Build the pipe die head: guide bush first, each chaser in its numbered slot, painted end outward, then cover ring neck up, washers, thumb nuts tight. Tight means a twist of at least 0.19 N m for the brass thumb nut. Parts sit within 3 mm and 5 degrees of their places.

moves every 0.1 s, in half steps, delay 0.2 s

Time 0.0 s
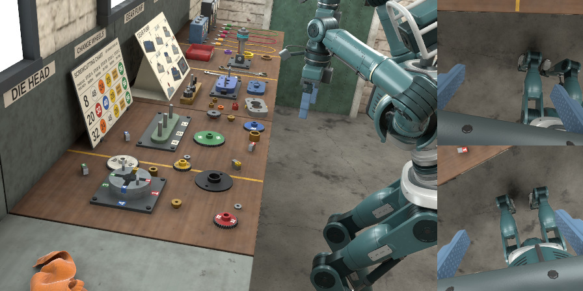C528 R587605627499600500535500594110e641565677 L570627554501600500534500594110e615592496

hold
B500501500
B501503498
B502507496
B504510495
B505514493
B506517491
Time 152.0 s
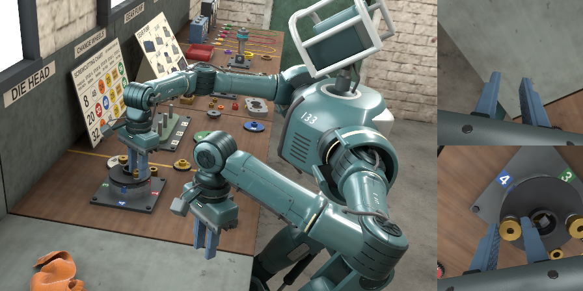C528 R460671526500600500427500568027e496626591 L506657435500600500437500577025e572622406

R500500500500508500500
R500500500500546500500
R500500500500588500500
R500500500501610497500
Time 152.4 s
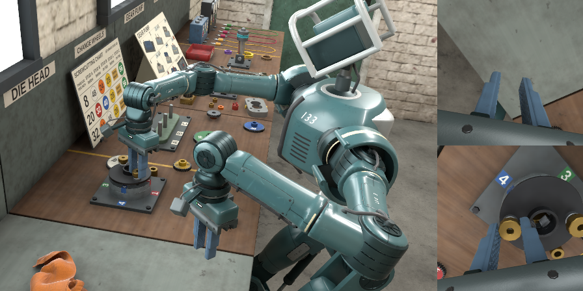C528 R460671526500600500436500577026e496626591 L506657435500600500437500577025e572622406

R500500500501614497500
R500500500499616498500
R500500500500616500500
R500500500500616500500
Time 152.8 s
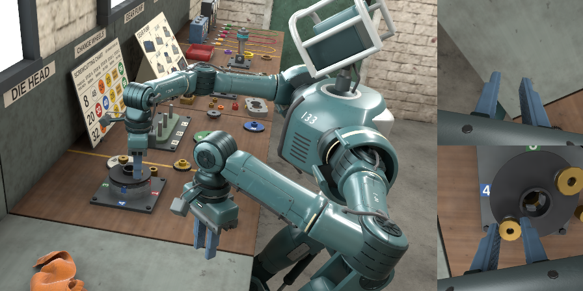C528 R460671526500600500510500599026e496626591 L506657435500600500437500577025e572622406

R500500500499618498500
R500500500499618498500
R500500500499616498500
R500500500499614498500
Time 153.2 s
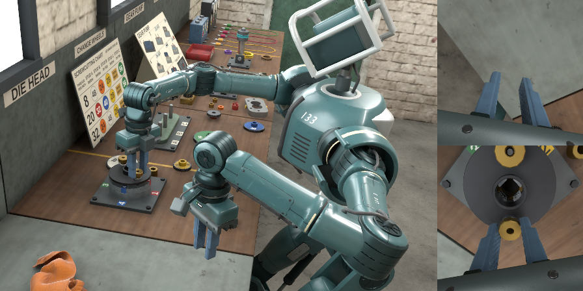C528 R460671526500600500580500560026e496626591 L506657435500600500437500577025e572622406

R500500500501616497500
R500500500501616497500
R500500500501616497500
R500500500501616497500
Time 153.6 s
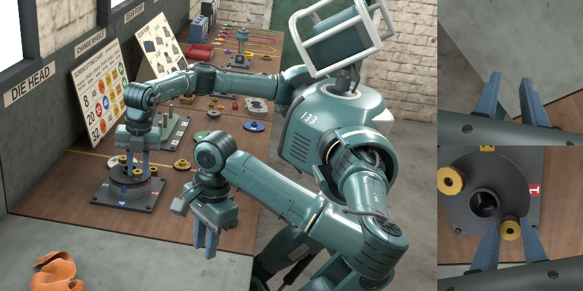C528 R460671526500600500598500482026e496626591 L506657435500600500437500577025e572622406

R500500500499618498500e499508498
R500500500499616498500
R500500500499616498500
R500500500499616498500
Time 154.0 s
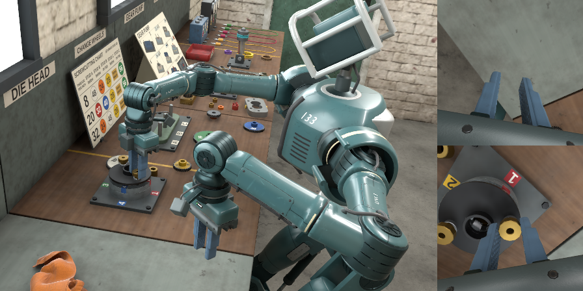C528 R460671526500600500562501422026e496626591 L506657435500600500437500577025e572622406

R500500500499616498500
R500500500499616498500
R500500500499618498500
R500500500499618498500
